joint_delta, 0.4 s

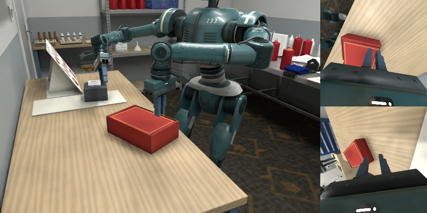R joints 41 74 -45 109 -80 58 40, 465 -281 158, 32 54 -78, -18 -77 -61, 30. L joints 85 29 -85 79 -95 91 -38, 541 139 161, 1 -2 -100, 100 3 1, 12. Torso joints 425. Base. Camera 1114 659 517, -68 -61 -40, -67 74 1

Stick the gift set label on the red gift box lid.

R363738444432981382073500 L500499500499498500501488 B500500500
